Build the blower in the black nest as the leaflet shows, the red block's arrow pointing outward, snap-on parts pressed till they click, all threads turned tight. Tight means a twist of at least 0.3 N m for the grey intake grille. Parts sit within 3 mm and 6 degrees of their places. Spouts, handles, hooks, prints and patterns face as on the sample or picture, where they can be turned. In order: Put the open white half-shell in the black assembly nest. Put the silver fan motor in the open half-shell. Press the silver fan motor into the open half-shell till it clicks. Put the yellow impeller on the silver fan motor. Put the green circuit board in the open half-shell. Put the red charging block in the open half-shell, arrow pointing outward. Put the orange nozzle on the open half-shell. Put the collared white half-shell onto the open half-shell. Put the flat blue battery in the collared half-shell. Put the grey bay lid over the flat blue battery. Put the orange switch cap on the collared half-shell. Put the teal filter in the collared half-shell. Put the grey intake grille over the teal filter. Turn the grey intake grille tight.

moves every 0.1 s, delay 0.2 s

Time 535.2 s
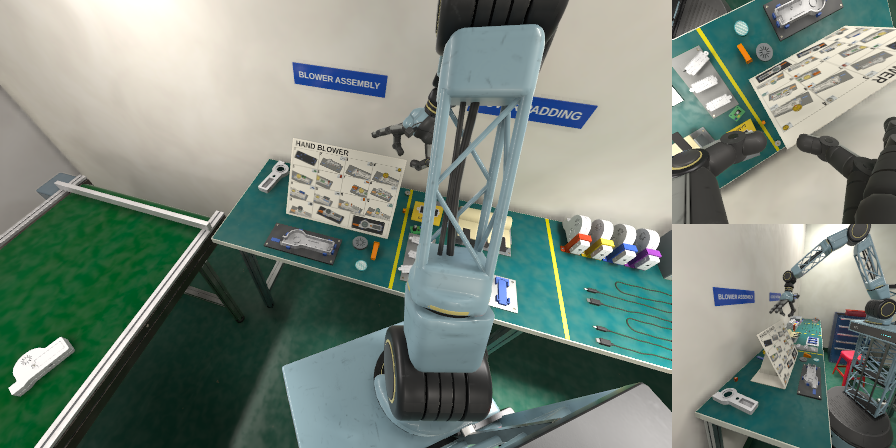C552 R560654447470595499434480572033t500470657i530625657m500526660r470624657e544525353

R533533532506483499500t500503500
R528542525512479495500t500503499
R520550519517476492500e520515511
R513554513518477490500
R507557509517479490500
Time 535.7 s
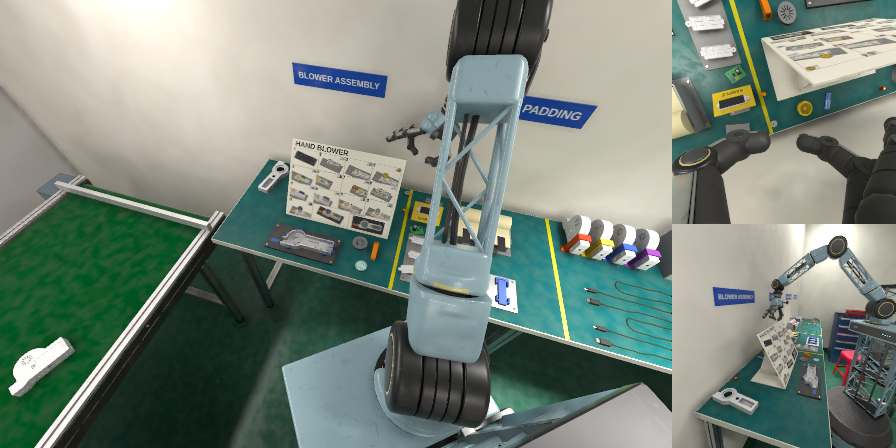C552 R574670461473596502415475546030t500472658i530625657m500525660r470624657e556540369

R501557509514483491500
R498558509511487492500
R497554508508491494500
R495546507505494496500
R494535506503496497500
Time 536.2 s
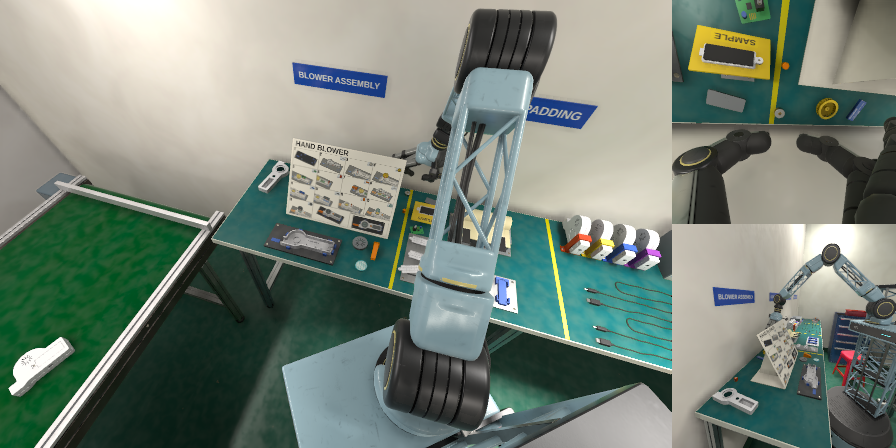C552 R576701466483597517403481514030t500472658i530625657m500525660r470624657e563550376

R495525504
R496517502
R498508501501500500500e499505503
Re499501501
hold
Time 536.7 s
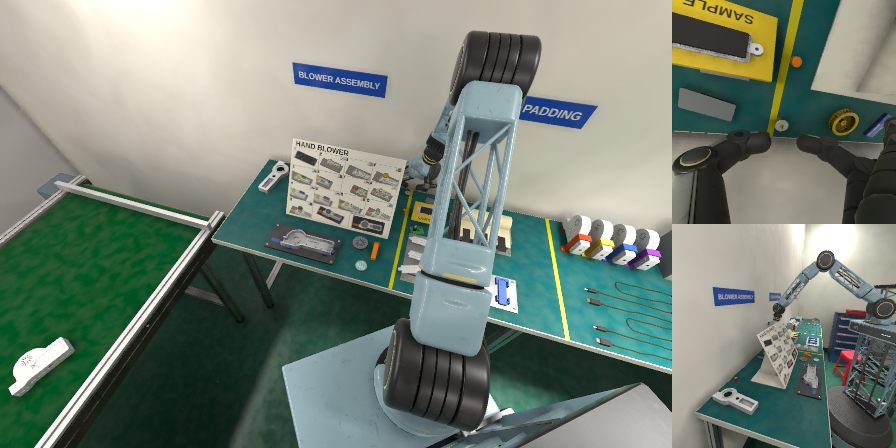C552 R574711468485597519402482512030t500472658i530625657m500525660r470624657e564557380

hold
R499506502
R499511504
R498516506
R498518507
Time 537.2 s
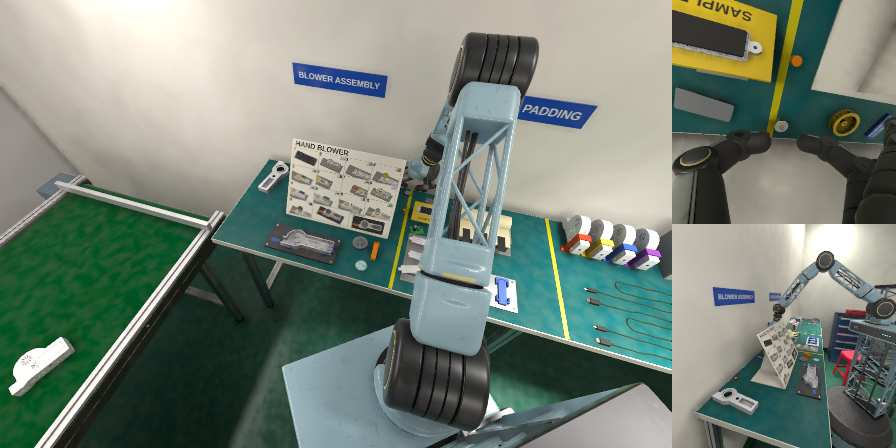C552 R574713469485597519402482511030t500472658i530625657m500525660r470624657e564559382

R498517506501500500500
R498516504
R499512503
R499510502
R499505502
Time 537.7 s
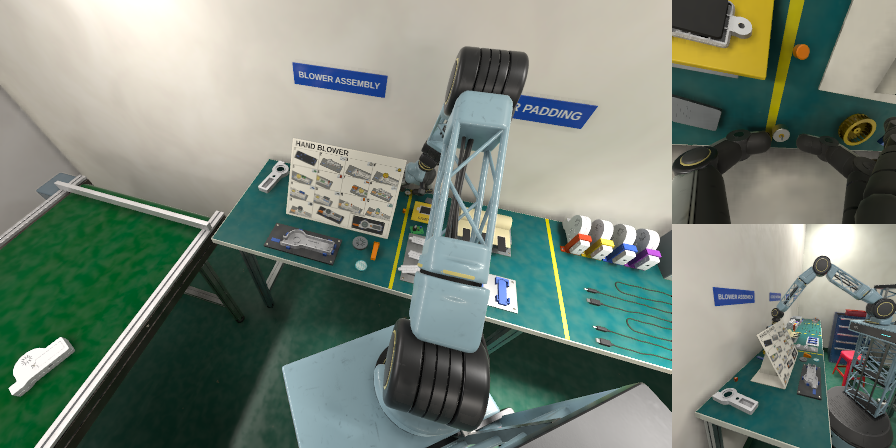C552 R573721471485597519402482511030t500472658i530625657m500525660r470624657e565565386

hold
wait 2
Rt500501500m500498500
Rt500504500m500495500
R500500500m500495500
Rt500504500m500495500
